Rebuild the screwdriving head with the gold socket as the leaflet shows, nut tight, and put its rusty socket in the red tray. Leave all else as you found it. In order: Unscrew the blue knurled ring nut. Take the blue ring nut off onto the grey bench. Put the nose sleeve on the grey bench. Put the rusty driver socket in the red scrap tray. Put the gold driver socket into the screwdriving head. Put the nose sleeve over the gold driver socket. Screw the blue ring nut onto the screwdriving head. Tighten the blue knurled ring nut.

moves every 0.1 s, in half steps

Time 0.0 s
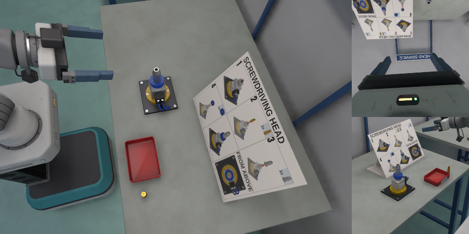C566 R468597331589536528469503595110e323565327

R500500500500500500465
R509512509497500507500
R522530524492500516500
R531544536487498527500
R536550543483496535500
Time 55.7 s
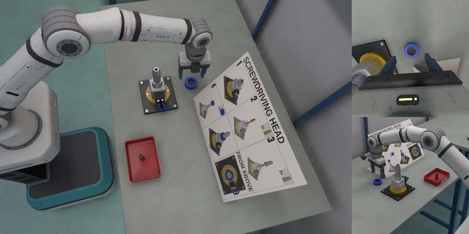C566 R526687378501600500599499513078e440602348

R504508502
hold
hold
hold
hold
R500514500
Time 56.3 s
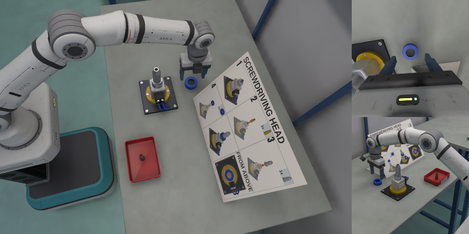C566 R527688378500600500599500515078e442604349

R500532500
R501546502
R498548501
R498542501
R500530500
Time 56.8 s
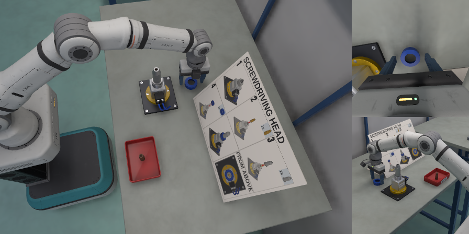C566 R527698378499600500599501515078e444608350

R500516500
hold
hold
R500500500500498500462
R500500500
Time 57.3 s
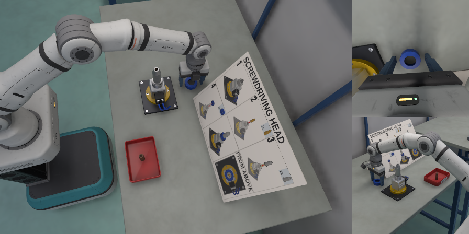C566 R527700378500600500599500516078e444609350

R500500500500500500500
hold
hold
hold
hold
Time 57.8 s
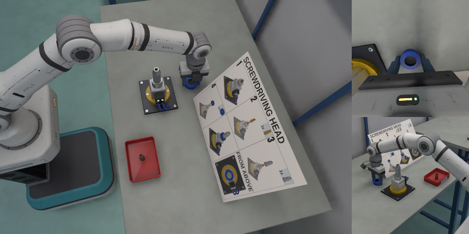C566 R527700378500600500599500516053e444609350

hold
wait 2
R499472498500492500500
R499442498500482500500
R493412497500464500500
R486402495500448500500
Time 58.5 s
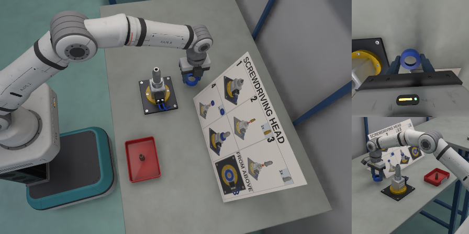C566 R526690378500600500596500529053e442604349

R479402491500438500500
R471410487501436502500
R467418485501434502500
R461422484501434502500
R457426482500434500500
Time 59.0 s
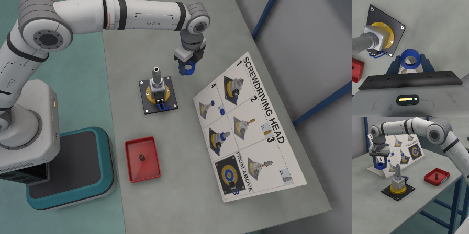C566 R519667375500600500564500577053e432590345

R451430481498434501500
R444436477498434501500
R434440474501436502500
R424454466501438502500
R420470464500444503500
